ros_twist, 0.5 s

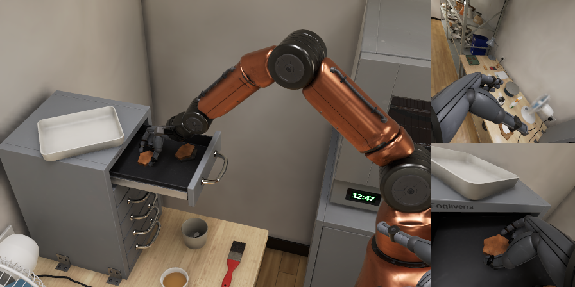R 410 -672 11, 52 3 -86, 6 -100 0, 34, tips 13 7 105, 13 71 105, 5 37 59, -9 34 52. L 377 38 370, 36 -86 -36, -85 -47 26, 81, tips 13 10 103, 18 -89 104, 3 -89 105, -11 -90 102. Camera 688 247 817, -36 -69 -63, -88 47 -1

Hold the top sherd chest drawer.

right_twist: {linear: {x: -0.014, y: -0.001, z: 0.036}, angular: {x: 0.00, y: 0.00, z: 0.00}}
right_gripper: {position: 0.013}
right_thumb: {thumb_x: 0.000, thumb_y: 0.017, thumb_z: -0.002}
right_index: {index_x: 0.001, index_y: -0.018, index_z: -0.002}
right_middle: {middle_x: 0.000, middle_y: 0.000, middle_z: -0.004}
right_ring: {ring_x: 0.000, ring_y: 0.002, ring_z: -0.003}
left_twist: {linear: {x: 0.000, y: 0.000, z: 0.000}, angular: {x: 0.00, y: 0.00, z: 0.00}}
left_gripper: {position: 0.081}
left_thumb: {thumb_x: 0.000, thumb_y: 0.000, thumb_z: 0.000}
left_index: {index_x: 0.000, index_y: 0.000, index_z: 0.000}
left_middle: {middle_x: 0.000, middle_y: 0.000, middle_z: 0.000}
left_ring: {ring_x: 0.000, ring_y: 0.000, ring_z: 0.000}
